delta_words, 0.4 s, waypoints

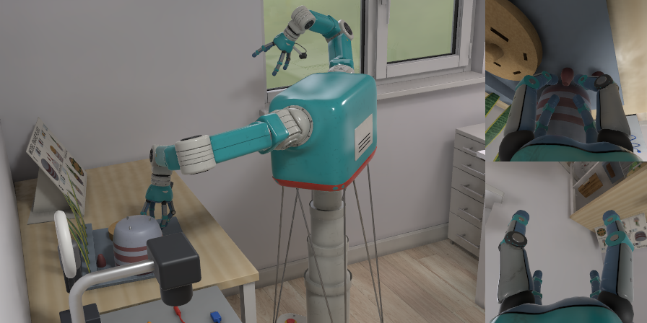R 80 485 2354, -58 76 28, -80 -46 -40, 126, tips 0 -73 123, 72 0 123, 0 72 123, -72 0 123. L -309 843 1724, -16 97 -19, 83 23 51, 37, tips 0 25 123, 25 0 123, 0 -25 123, -25 0 123. Base. Camera 920, -2 35 94, 100 5 0

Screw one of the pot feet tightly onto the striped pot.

R right 0t500500500i500500500m500500500r500500500 L left 8 down 46 near 12 tipaway 0 open 1t500500500i500500500m500500500r500500500 B500500500
